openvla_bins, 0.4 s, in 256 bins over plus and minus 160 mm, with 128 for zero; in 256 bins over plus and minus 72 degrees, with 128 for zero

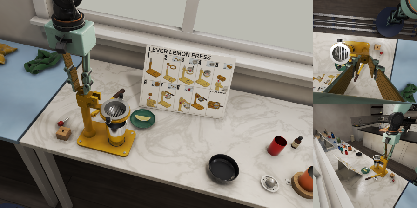R -270 -65 871, -8 70 71, -95 -26 15, 30. Base. Camera 879, 8 -70 -71

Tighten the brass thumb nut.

128 128 128 124 154 155 2 128 128 128
